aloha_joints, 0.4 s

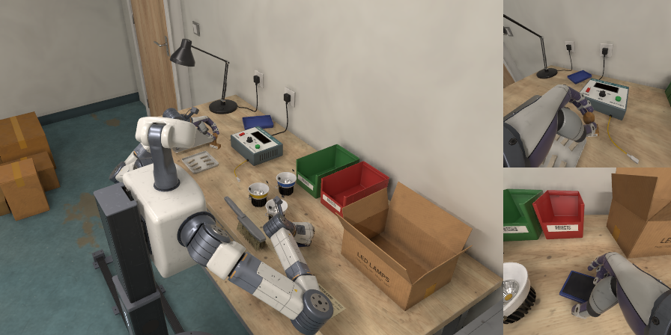R joints 48 51 -67 134 19 -79 114, 489 -114 23, 25 48 -84, 90 -45 1, 54, tips 15 0 124, 15 94 125, 6 44 74, -10 40 66, -21 39 60. L joints -14 56 48 125 60 -76 59, 461 480 184, 49 -37 -79, -73 -67 -13, 20, tips 16 -28 124, 23 -62 126, 6 -64 125, -10 -42 58, -22 -41 53. Torso joints 684. Base. Camera -294 -1058 1161, 43 70 -56, 84 -54 -3
[-0.246, 0.973, 0.831, 2.173, 1.040, -1.333, 1.024, 0.20, 0.016, -0.028, 0.124, 0.023, -0.062, 0.126, 0.006, -0.064, 0.125, -0.010, -0.042, 0.058, -0.022, -0.041, 0.053, 0.830, 0.882, -1.165, 2.336, 0.340, -1.383, 1.987, 0.56, 0.015, 0.000, 0.124, 0.015, 0.094, 0.125, 0.006, 0.044, 0.074, -0.010, 0.040, 0.066, -0.021, 0.039, 0.060, 0.684, 0.000, 0.000, 0.000]

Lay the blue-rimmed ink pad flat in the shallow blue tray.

[-0.246, 0.973, 0.832, 2.173, 1.040, -1.333, 1.024, 0.05, 0.015, -0.035, 0.123, 0.023, -0.059, 0.125, 0.007, -0.060, 0.123, -0.011, -0.042, 0.059, -0.021, -0.041, 0.053, 0.809, 0.881, -1.175, 2.322, 0.312, -1.362, 1.991, 0.56, 0.015, 0.000, 0.125, 0.015, 0.094, 0.125, 0.006, 0.043, 0.074, -0.010, 0.040, 0.066, -0.021, 0.039, 0.060, 0.684, 0.000, 0.000, 0.000]
